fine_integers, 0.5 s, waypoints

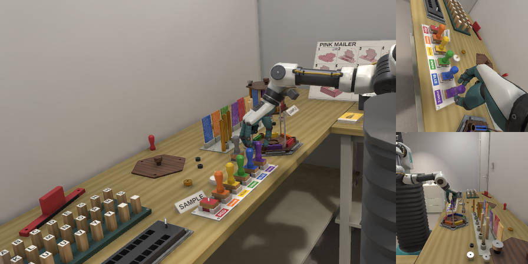R 456 -428 85, -1 -2 -100, 83 56 -1, 32, tips 15 23 124, 24 70 126, 7 70 125, -10 41 66, -21 39 59. Base. Camera 146 743 546, 38 -87 -32, -92 -37 -10
45635,-42772,8458,14718,27725,-251,3204,1482,2320,12401,2395,7023,12567,659,7026,12545,-1005,4066,6597,-2126,3878,5945,0,0,0

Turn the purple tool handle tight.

45820,-42697,8658,2898,31242,-85,3198,1497,2331,12403,2399,7161,12569,661,7019,12548,-1010,4086,6616,-2094,3884,5954,-18,8,-6
